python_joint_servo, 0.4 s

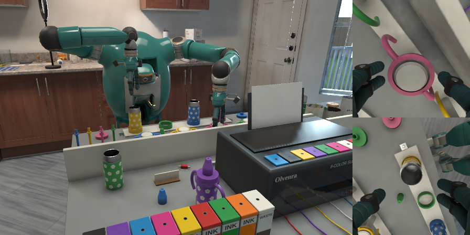R joints 102 55 -67 131 -76 90 118, 305 -82 221, -1 1 -100, -94 33 1, 73, tips 0 -46 146, 12 45 147, -12 45 146. L joints 82 54 -66 80 -95 88 3, 551 230 98, 0 0 -100, 77 -64 0, 76, tips 0 47 145, 12 -46 146, -12 -46 147. Torso joints 470. Base. Camera 1417 -265 491, -88 31 -35, 33 94 0
right.servo_j([1.778, 0.954, -1.169, 2.281, -1.328, 1.572, 2.061])
right.gripper.move(0.073)
right.move_thumb(0.000, -0.046, 0.146)
right.move_index(0.012, 0.045, 0.147)
right.move_middle(-0.012, 0.045, 0.146)
left.servo_j([1.426, 0.943, -1.150, 1.400, -1.658, 1.527, 0.048])
left.gripper.move(0.076)
left.move_thumb(0.000, 0.047, 0.145)
left.move_index(0.012, -0.046, 0.146)
left.move_middle(-0.012, -0.046, 0.147)
torso.move(0.470)
base.move(0.000, 0.000, 0.000)

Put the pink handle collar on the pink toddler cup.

right.gripper.move(0.074)
right.move_index(0.012, 0.045, 0.146)
left.servo_j([1.426, 0.944, -1.150, 1.401, -1.658, 1.527, 0.048])
left.gripper.move(0.059)
left.move_thumb(0.000, 0.038, 0.145)
left.move_index(0.012, -0.037, 0.146)
left.move_middle(-0.012, -0.037, 0.147)
